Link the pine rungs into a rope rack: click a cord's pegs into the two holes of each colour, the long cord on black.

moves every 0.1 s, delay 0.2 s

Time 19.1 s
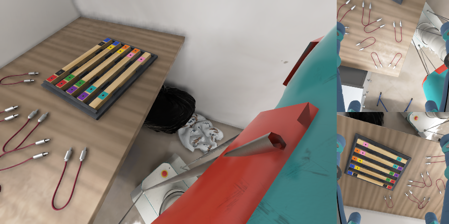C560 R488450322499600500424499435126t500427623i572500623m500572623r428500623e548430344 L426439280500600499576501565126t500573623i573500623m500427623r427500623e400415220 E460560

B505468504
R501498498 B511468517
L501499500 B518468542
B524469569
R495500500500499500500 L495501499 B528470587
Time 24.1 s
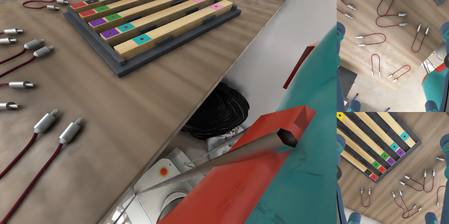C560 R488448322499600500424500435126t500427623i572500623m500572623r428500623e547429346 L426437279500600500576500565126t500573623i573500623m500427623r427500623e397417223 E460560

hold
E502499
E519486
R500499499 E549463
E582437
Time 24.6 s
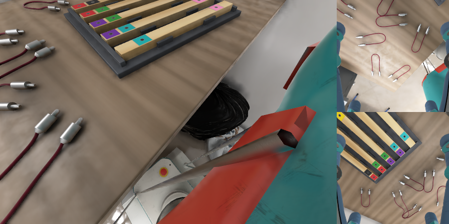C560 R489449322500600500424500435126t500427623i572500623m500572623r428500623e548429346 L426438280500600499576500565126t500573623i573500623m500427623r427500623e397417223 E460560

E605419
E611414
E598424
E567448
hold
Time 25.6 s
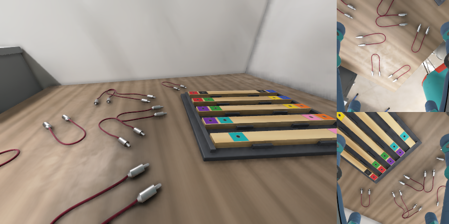C531 R544458305500600500400500494126t500427623i572500623m500572623r428500623e605439289 L469447309500600499600500506126t500573623i573500623m500427623r427500623e411427282 E497532

L500502500504495490500t500498500i498500500m500502500r502500500e480503494
L500506501507490481500t500490500i490500500m500510500r510500500
L498511502505488483500t500488500i488500500m500512500r512500500
L501514503500487490500t500490500i489500500m500511500r511500500
L505518505497482493500t500493500i489500500m500511500r511500500
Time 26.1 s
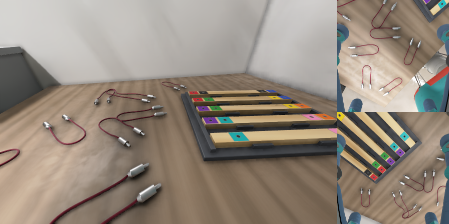C531 R544458305500600500400500494126t500427623i572500623m500572623r428500623e605439289 L469449310516598507597483515118t500566624i566500624m500434624r434500624e404428280 E497532

L505523507496477494500t500494500i489500500m500511500r511500500
L503527507494474494500t500495500i489500500m500511500r511500500
L505529508492472495500t500494500i489500500m500511500r511500500
L506531509491470496500t500493500i489500500m500511500r511500500
L505531509491469496500t500492500i488500500m500512500r512500500
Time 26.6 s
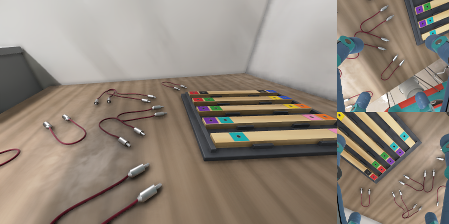C531 R544458305500600500400500494126t500427623i572500623m500572623r428500623e605439289 L471462314526596508581474553090t500554624i549500623m500451624r451500623e397435280 E497532

L504530508491470494500t500492500i488500500m500512500r512500500
L505530508492470492500t500492500i488500500m500512500r512500500
L505531509492470490500t500490500i487500500m500513500r513500500e490513500
L504531509491471488500t500488500i494500500m500506500r506500500
L504531509491471487500t500487499i494500499m500506499r506500499
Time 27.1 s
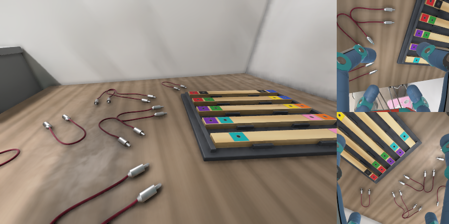C531 R544458305500600500400500494126t500427623i572500623m500572623r428500623e605439289 L474480319532594509535480591061t500542624i532500624m500468624r468500624e394442282 E497532

L505531508490471487500t500487499
L505530508489471487500t500490497i482500494m500518494r518500494
L504531509488472487500t500498500i498500500m500502500r502500500
L504531509487473486500t500492497i489500496m500511496r511500496
L505531508486475486500t500480490i476500485m500524485r524500485
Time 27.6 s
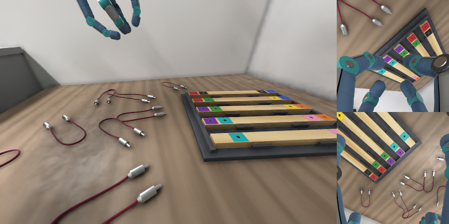C531 R544458305500600500400500494126t500427623i572500623m500572623r428500623e605439289 L477498324548587514478497598029t500524622i518500621m500482621r482500621e389452282 E497532

L505531507486477487500t500501501i506500502m500494502r494500502
L504531507487478488500
L504531506488481489500
L504531504489485491500t500504502e501518502
L504531502491488492500e502518502
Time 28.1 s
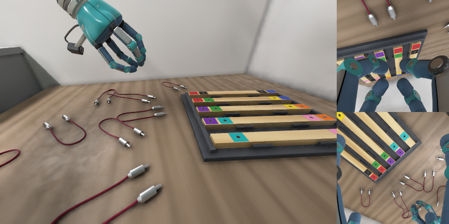C531 R544458305500600500400500494126t500427623i572500623m500572623r428500623e605439289 L480517330562576518440532573030t500523622i521500622m500479622r479500622e386466283 E497532

L504528502493490494500
L503524501495493495500
L503520500496495496500
L502515500497496498500
L501510500498497499500
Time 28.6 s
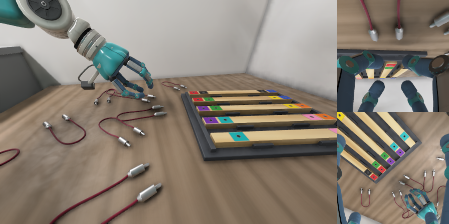C531 R544458305500600500400500494126t500427623i572500623m500572623r428500623e605438289 L482531331567571519434547558034t500524623i524500623m500476623r476500623e387474283 E497532

L501504499
hold
hold
hold
hold
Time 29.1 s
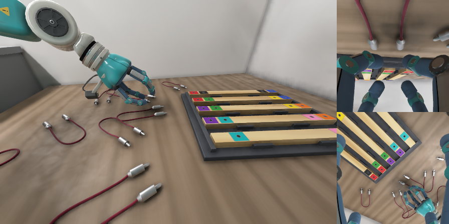C531 R544458305500600500400500494126t500427623i572500623m500572623r428500623e605439289 L482535331568571520432550554034t500524623i524500623m500476623r476500623e387477284 E497532

L500498499
L500497498
hold
hold
hold
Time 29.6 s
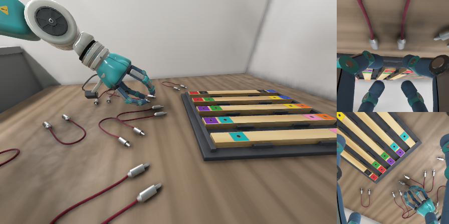C531 R544458305500600500400500494126t500427623i572500623m500572623r428500623e605439289 L483535331568571519432550554034t500524623i524500623m500476623r476500623e387477283 E497532

L502503502
L505508505
L509515507
L510518510
L510516508
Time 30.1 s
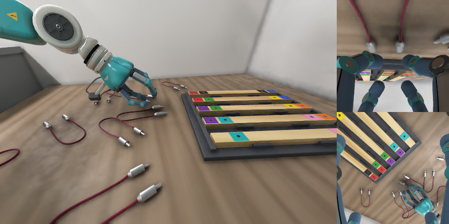C531 R544458305500600500400500494126t500427623i572500623m500572623r428500623e605439289 L484537332568571519432550554034t500524623i524500623m500476623r476500623e389478284 E497532

L509513505
L506508502
L504504501
hold
Lt500502501
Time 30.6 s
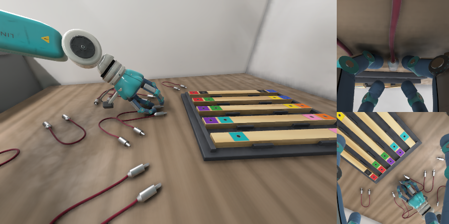C531 R544458305500600500400500494126t500427623i572500623m500572623r428500623e605439289 L489545336568571520433550554033t500522623i523500623m500476623r476500623e395485287 E497532

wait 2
Lt500493501i493500501m500508500r508500500
L501502499t500489501i489500501m500512500r512500500
L501503499t500489500i488500500m500512500r512500500
L500502500t500493496i489500495m500511495r511500495
L499503500t500480484i470500476m500528478r528500478
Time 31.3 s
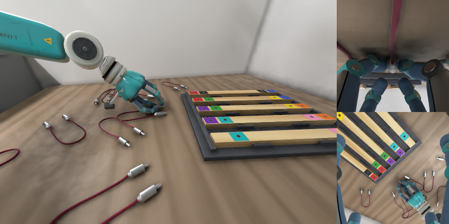C531 R544458305500600500400500494126t500427623i572500623m500572623r428500623e605439289 L489546336568571519432550554018t500515624i516500624m500484624r484500624e396485287 E497532

L500504500t500469471i459500455m500537459r537500459
Lt500467469i458500452m500533461r533500460
L499502499500499500500t500469471i459500454m500531465r531500464
Lt500469472m500530466r531500465
hold
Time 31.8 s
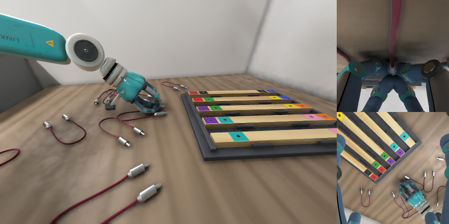C531 R544458305500600500400500494126t500427623i572500623m500572623r428500623e605439289 L489546336568571520433550554002t500512621i513500621m500496616r495500616e396486287 E497532

hold
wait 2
L499496499
L499488499
L500474498502503501500t500472474
L501460497507506502500t500475480i462500462m500527474r528500473
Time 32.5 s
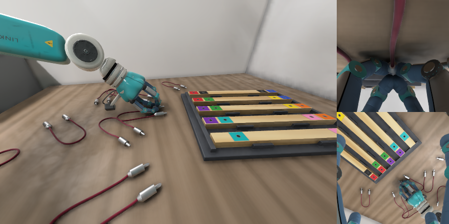C531 R544458305500600500400500494126t500427623i572500623m500572623r428500623e605439289 L489546336568571520432550554001t500511620i514500622m500496616r495500616e396485287 E497532

L501450493514512505500t500480486i466500471m500522482r522500481
L501444490522519507500m500521482
L501439489528526510500t500482488i468500474m500519485r520500484
L501438489532529512500t500487493i475500482m500512492r513500491
L502438492535532514500t500489494i476500484m500511493r512500492e498462495
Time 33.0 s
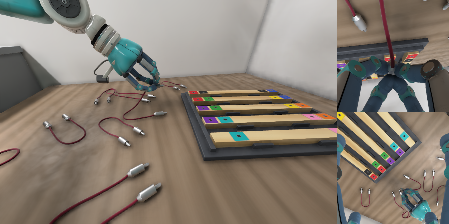C531 R544458305500600500400500494126t500427623i572500623m500572623r428500623e605439289 L489525333567571522441532574001t500511620i514500622m500496616r495500617e392472287 E497532

L502440496536533515500
L502444501536534516500t500486492i477500484
L501450506535534517500t500484490i474500482m500514490r515500489
L501460514532530516500
L502471520528527515500t500485490i474500482
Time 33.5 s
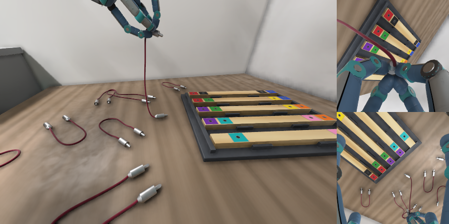C531 R544458305500600500400500494126t500427623i572500623m500572623r428500623e605439289 L490493331563572530496465593002t500512621i514500622m500495617r494500618e391454284 E497532

L502483524523522513500t500483489i472500479m500516488r518500487
L502491528520519511500t500487492i476500484m500512492r513500491
L502499529518517510500
L501504529517517510500
L501511525518518511500
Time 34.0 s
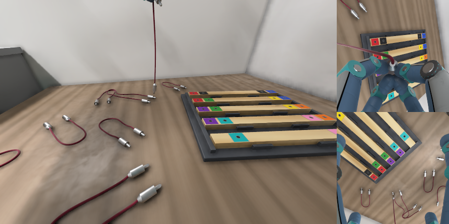C531 R544458305500600500400500494126t500427623i572500623m500572623r428500623e605439289 L491480345559572536551432553002t500511621i514500622m500495617r494500618e399451288 E497532

L501517519518518511500
L500521507518517511500
L499522494516515510500
L498518477513512508500
L497513464509509506500
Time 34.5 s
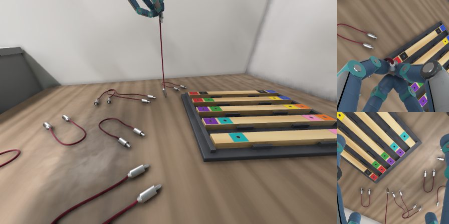C531 R544458305500600500400500494126t500427623i572500623m500572623r428500623e605439288 L491489354557572540575435510002t500511621i514500622m500495617r494500618e402457290 E497532

L497511456506507505500e479495489
L497510452505505504500e481494489
L498510451504504503500e484494490
L499511453503504502500
L504515461503504502500
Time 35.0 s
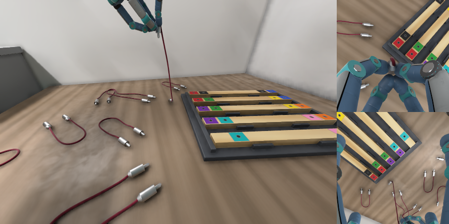C531 R544458305500600500400500494126t500427623i572500623m500572623r428500623e605439289 L490495336555571543581443490002t500511621i514500622m500495617r494500618e393455286 E497532

L509520473503504503500
L517526489503503503500
L524531505502503502500
L529536516502503501500
L531536520502502501500e535526516
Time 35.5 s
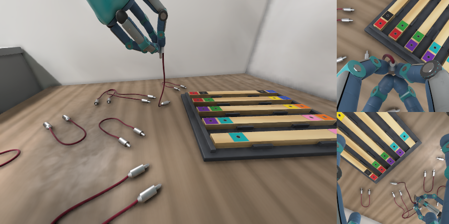C531 R544458305500600500400500494126t500427623i572500623m500572623r428500623e605439289 L494506319555571543583447481002t500511621i514500622m500495617r494500618e393459286 E497532

L530535520502502502500t500485490i474500481m500514489r515500488e534523513
L527530518t500482487i469500476m500518485r520500484e530521509
L519522512502501501500t500478483i466500470m500522480r524500479e521517505
L512513507t500476480i462500464m500525475r527500474e514510503
L506506503t500476481i463500465m500525476r526500475
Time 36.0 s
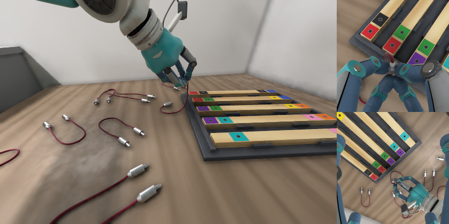C531 R544458305500600500400500494126t500427623i572500623m500572623r428500623e605439288 L510527330555572543583451476002t500511620i514500622m500496617r494500617e412474294 E497532

Lt500481486i468500474m500519484r520500483
Lt500487492i475500483m500512492r514500491
Lt500488493i476500485m500511493r512500492
L501499501i476500484
L508503507500500497500
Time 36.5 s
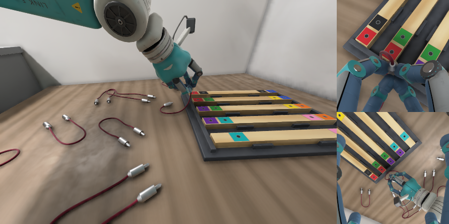C531 R544458305500600500400500494126t500427623i572500623m500572623r428500623e605439289 L513529331555571544584451475002t500511620i514500622m500496617r494500617e414475295 E497532

L516507513500500494500
L517510514501500494500
L514512511501500495500
L508511506
L502509501
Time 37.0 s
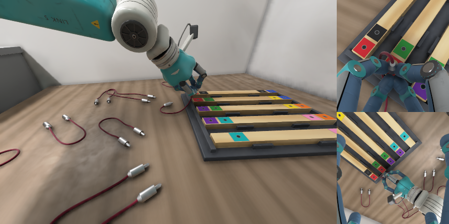C531 R544458305500600500400500494126t500427623i572500623m500572623r428500623e605439288 L519533337560567544580445475002t500511621i514500622m500495617r494500618e419482295 E497532

L500507499
L500506499
L500505499
L500504499
L500503500t500485490i474500481m500514489r516500488
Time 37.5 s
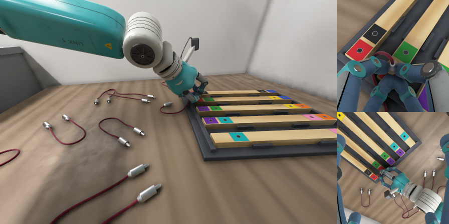C531 R544458305500600500400500494126t500427623i572500623m500572623r428500623e605439289 L520538338561566544579444475002t500511621i514500622m500495617r494500618e420486295 E497532

Lt500481487i469500476m500518485r520500484
Lt500478484i466500471m500522480r524500479
Lt500475480i463500465m500525475r527500474
L499502499t500472474i459500456m500529467r531500466
L499505499t500471473i458500453m500530465r532500464
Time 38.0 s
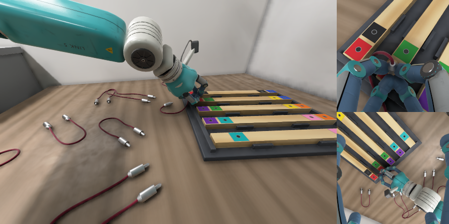C531 R544458305500600500400500494126t500427623i572500623m500572623r428500623e605439289 L520539338561566544579444474001t500511620i514500622m500496616r494500617e421486295 E497532

L499508500
L499510500m500530466
L499512499
L499511500
L499509499
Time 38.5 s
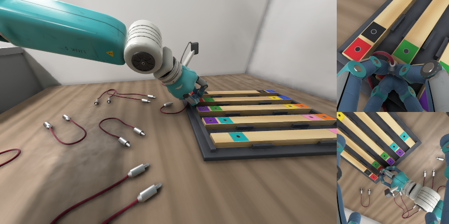C531 R544458305500600500400500494126t500427623i572500623m500572623r428500623e605439289 L520540338562565545578444474001t500511620i514500622m500496616r495500616e421487295 E497532

hold
hold
L499504500
L499500499
L499499499
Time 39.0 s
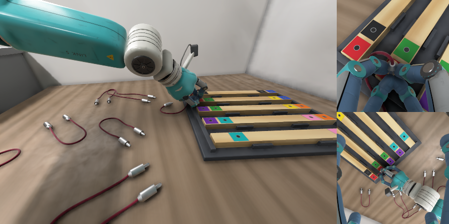C531 R544458305500600500400500494126t500427623i572500623m500572623r428500623e605439289 L520541338562565545578444474001t500511620i514500622m500496616r495500616e421488294 E497532

hold
hold
L500499500t500483489i473500481m500518485r519500485
L500498500t500500501i499500500m500501500r501500500
L500497500t500502500i501500500m500499500r499500500
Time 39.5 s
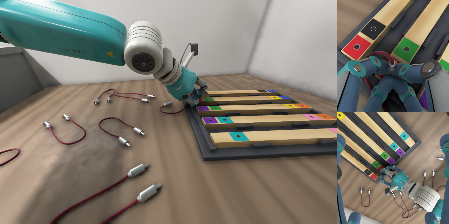C531 R544458305500600500400500494126t500427623i572500623m500572623r428500623e605439289 L520541338561566544579444474001t500510620i514500622m500496616r495500616e421487294 E497532

L500497500t500503500i502500500m500498500r498500500e501495501
L501496500t500503499i502500499m500497499r498500499
L500495499t500506500i505500499m500492501r494500501
L497494497t500509501i506500500m500488504r490500503
L494492495t500510502m500488505r489500504
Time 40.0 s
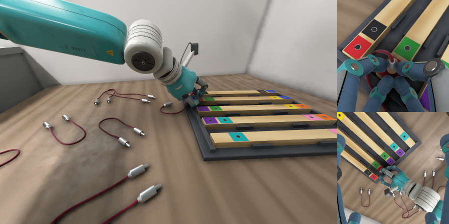C531 R544458305500600500400500494126t500427623i572500623m500572623r428500623e605439289 L520540338561566544579444475008t500514621i518500622m500493617r491500618e421486295 E497532

L490488491t500505502i503500501m500490504r491500504
L486482488m500494503r494500503
L484472488498498499500t500499501m500496502
L485465489495496497500
L487468492490490493500r499500500
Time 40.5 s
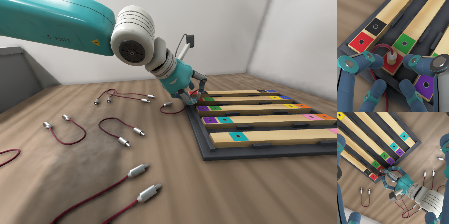C531 R544458305500600500400500494126t500427623i572500623m500572623r428500623e605439289 L515534334561566544579444475032t500524623i524500623m500478623r478500623e413481294 E497532

L488476496485483490500m500499500r499500500e485498496
L488486499479476486500e487508495
L488493500474472482500e489517494
L487496501472469481500e490521493
L487496501471468480500e492521493
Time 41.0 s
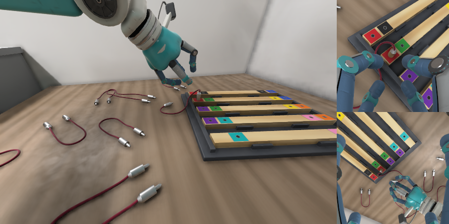C531 R544458305500600500400500494126t500427623i572500623m500572623r428500623e605439289 L509521332560567544571430509033t500523623i524500623m500477623r477500623e406480292 E497532

L488495501472468480500
L487495501472468480500
L488495501472467480500
L488496501472467481500
L488496501472468481500
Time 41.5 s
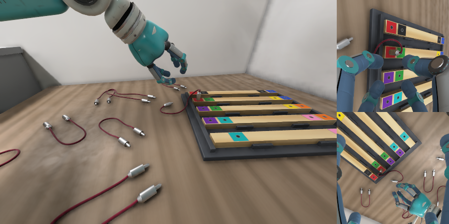C531 R544458305500600500400500494126t500427623i572500623m500572623r428500623e605439289 L501520332559568544518436575033t500523623i524500623m500476623r476500623e401491288 E497532

L487495501472467480500
L487495501472467480500e498516492
L488496501473467480500e499515493
L489498501474468481500
L490502501476470483500
